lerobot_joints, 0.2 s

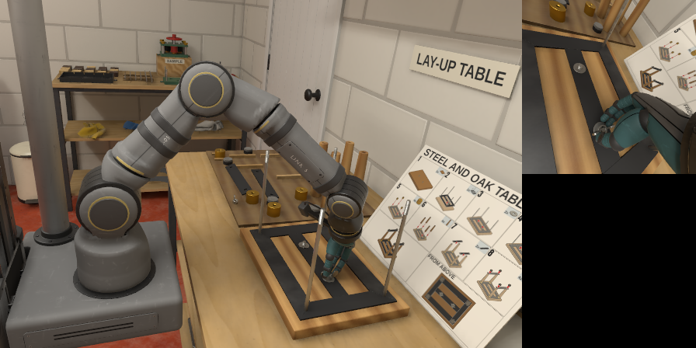R joints 2 32 -17 99 40 46 -71, 495 -63 49, -29 -7 -96, 82 50 -28, 18, tips 11 24 104, 20 54 105, 6 55 106. Torso joints 523. Base. Camera 90 -668 571, 32 86 -40, 95 -31 9
{"j1.pos": 1.6, "j2.pos": 32.2, "j3.pos": -17.3, "j4.pos": 98.8, "j5.pos": 39.5, "j6.pos": 45.5, "j7.pos": -71.4, "grip.pos": 22, "thumb_x.pos": 11.4, "thumb_y.pos": 23.9, "thumb_z.pos": 104.3, "index_x.pos": 19.9, "index_y.pos": 53.7, "index_z.pos": 105.3, "middle_x.pos": 6.1, "middle_y.pos": 54.9, "middle_z.pos": 105.8, "t1.pos": 522.6, "forward.pos": 0.0, "left.pos": 0.0, "turn_left.pos": 0.0}

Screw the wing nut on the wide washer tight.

{"j1.pos": -6.4, "j2.pos": 29.3, "j3.pos": -24.4, "j4.pos": 105.2, "j5.pos": 41.4, "j6.pos": 35.7, "j7.pos": -49.5, "grip.pos": 20, "thumb_x.pos": 12.6, "thumb_y.pos": 24.6, "thumb_z.pos": 104.2, "index_x.pos": 19.9, "index_y.pos": 52.9, "index_z.pos": 104.9, "middle_x.pos": 5.2, "middle_y.pos": 54.1, "middle_z.pos": 105.3, "t1.pos": 522.1, "forward.pos": 0.1, "left.pos": 0.0, "turn_left.pos": 0.0}
